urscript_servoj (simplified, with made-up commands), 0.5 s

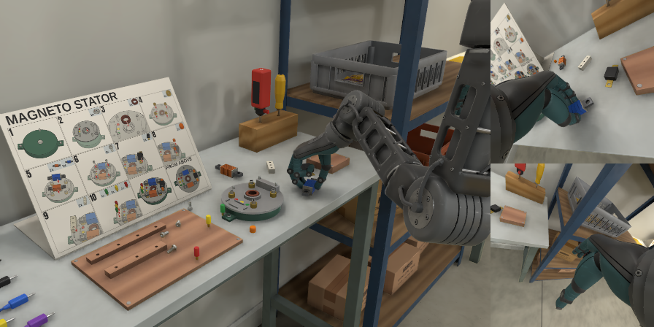R joints 77 31 -103 131 33 -91 103, 384 -29 169, 0 0 -100, 100 1 0, 96, tips 15 -12 123, 21 106 124, 4 106 125, -13 107 122. L joints -11 13 -2 114 -20 -83 60, 434 356 23, 0 0 -100, -60 -80 0, 22, tips 15 -27 125, 24 -64 126, 6 -65 125, -10 -40 65. Torso joints 468. Base. Camera -501 780 529, 88 -25 -41, -27 -96 1
right: servoj([1.3465, 0.5443, -1.7928, 2.2779, 0.5756, -1.5887, 1.8055])
right: rq_move(0)
right: set_thumb([0.015, -0.012, 0.123])
right: set_index([0.021, 0.106, 0.124])
right: set_middle([0.004, 0.106, 0.125])
right: set_ring([-0.013, 0.107, 0.122])
left: servoj([-0.1855, 0.2285, -0.0434, 1.9822, -0.3405, -1.4476, 1.0388])
left: rq_move(196)
left: set_thumb([0.015, -0.027, 0.125])
left: set_index([0.024, -0.064, 0.126])
left: set_middle([0.006, -0.065, 0.125])
left: set_ring([-0.010, -0.040, 0.065])
set_torso([0.468])
set_base([0.000, 0.000, 0.0000])

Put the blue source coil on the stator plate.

left: rq_move(241)
left: set_thumb([0.016, -0.039, 0.121])
left: set_index([0.023, -0.059, 0.124])
left: set_middle([0.006, -0.060, 0.124])
left: set_ring([-0.010, -0.040, 0.061])
